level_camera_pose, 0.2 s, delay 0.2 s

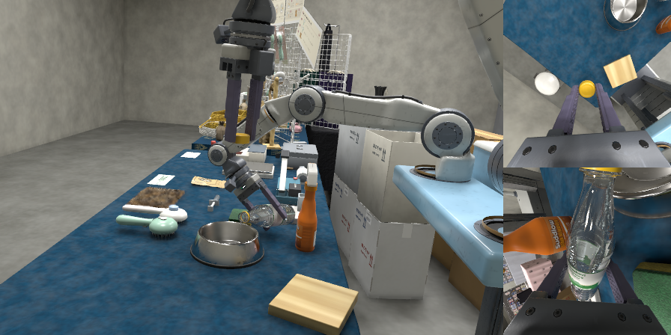R 92 421 1118, 66 71 -24, -62 70 36, 59. L -11 108 676, -4 100 5, 75 0 66, 31. Camera 468, 2 24 97, 100 -7 0
R523605529566571476438570536059 L497527419496600505575500566031

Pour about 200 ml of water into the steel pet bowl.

R523604530568570478440570538055 L497527419495600505575500566026
